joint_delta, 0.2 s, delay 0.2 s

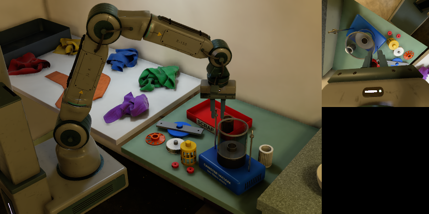R joints 38 17 1 99 -1 63 -77, 441 -302 1028, 1 0 -100, -64 77 -1, 19. Torso joints 470. Base. Camera -426 -1059 1792, 54 65 -54, 75 -66 -5

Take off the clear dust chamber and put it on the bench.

R511509496512498481476500 B500500500
